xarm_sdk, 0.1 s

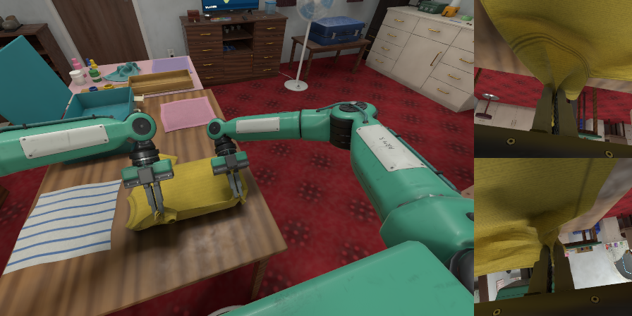R 465 -135 54, -86 -1 -51, 1 -100 0, 4. L 447 85 107, -64 1 -77, -1 -100 -1, 4. Base. Head -18 46. Camera 132 -25 571, 66 -21 -72, -31 -95 0
right.set_servo_cartesian([465.0, -134.9, 54.1, 179.8, 59.6, 0.1])
right.set_gripper_position(34)
left.set_servo_cartesian([447.3, 85.5, 106.9, -179.3, 40.1, 0.0])
left.set_gripper_position(32)
base.move(0.0, 0.0, 0.0)
head.move(-17.8, 45.7)

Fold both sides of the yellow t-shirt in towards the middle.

right.set_servo_cartesian([467.1, -135.3, 53.0, 180.7, 61.1, 0.9])
right.set_gripper_position(47)
left.set_servo_cartesian([451.8, 85.4, 100.9, -179.1, 42.2, 0.1])
left.set_gripper_position(45)
base.move(-0.1, 0.2, 0.0)
